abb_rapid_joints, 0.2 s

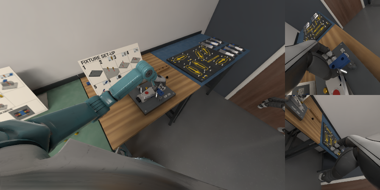R joints -6 43 37 132 60 -78 -22, 398 -420 238, 36 -19 -91, 85 46 25, 77, tips 16 1 124, 24 93 125, 7 93 126. L joints 46 9 -39 85 33 -75 2, 544 28 104, 0 0 -100, -78 63 0, 22, tips 15 -28 124, 23 -66 125, 7 -66 125. Torso joints 404. Base. Camera 112 20 574, 60 16 -78, 26 -97 0
T_ROB_R: MoveAbsJ [-6.4,43.2,37.1,132.4,59.9,-78.5,-22.1], vmax, fine, tool0;
T_ROB_R: g_MoveTo 77.1;
T_ROB_R: Set_thumb [15.6,0.8,124.4];
T_ROB_R: Set_index [24.0,93.0,125.4];
T_ROB_R: Set_middle [6.6,92.8,125.7];
T_ROB_L: MoveAbsJ [46.0,8.9,-39.4,84.5,32.7,-75.3,1.9], vmax, fine, tool0;
T_ROB_L: g_MoveTo 22.5;
T_ROB_L: Set_thumb [15.2,-28.2,123.9];
T_ROB_L: Set_index [23.5,-65.7,125.1];
T_ROB_L: Set_middle [6.8,-65.6,125.0];
Set_torso [403.8];
Set_base [0.0,0.0,0.0];

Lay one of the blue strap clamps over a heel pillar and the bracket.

T_ROB_R: g_MoveTo 76.9;
T_ROB_R: Set_thumb [15.5,0.9,124.4];
T_ROB_R: Set_index [24.0,92.8,125.5];
T_ROB_R: Set_middle [6.6,92.6,125.7];
T_ROB_L: MoveAbsJ [45.7,8.9,-39.5,84.3,32.6,-74.7,1.8], vmax, fine, tool0;
T_ROB_L: g_MoveTo 7.6;
T_ROB_L: Set_thumb [17.2,-49.4,117.7];
T_ROB_L: Set_index [22.2,-55.8,122.1];
T_ROB_L: Set_middle [6.1,-54.7,120.9];
Set_base [0.1,-0.2,0.0];
